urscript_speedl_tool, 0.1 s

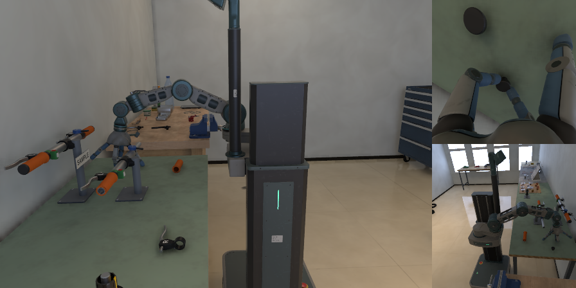R -481 467 1455, -17 98 -1, 2 -1 -100, 23, tips 0 -22 155, 118 0 143, 0 20 157, -119 0 143. Base. Camera 496, -1 26 97, 100 2 0

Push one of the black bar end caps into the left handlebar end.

speedl(in_tool([-0.003, -0.008, -0.081, 0.00, 0.00, 0.00]), a=5)
rq_move(242)
set_thumb([0.000, -0.043, 0.054])
set_index([-0.021, 0.000, 0.017])
set_middle([0.000, 0.051, 0.090])
set_ring([0.021, 0.000, 0.018])
set_base([0.000, 0.000, 0.00])
